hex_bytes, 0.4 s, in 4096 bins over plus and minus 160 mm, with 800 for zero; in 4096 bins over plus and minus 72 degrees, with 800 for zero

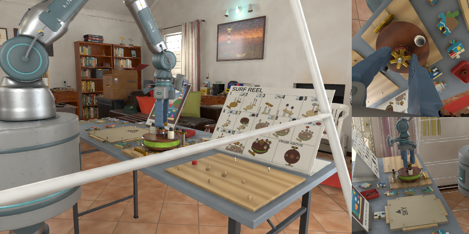R -51 192 1021, -2 100 1, 24 0 97, 45. Base. Camera 1111, 0 16 99, 100 -1 0

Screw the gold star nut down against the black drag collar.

72D79C8027F67FFDA09BD800800800
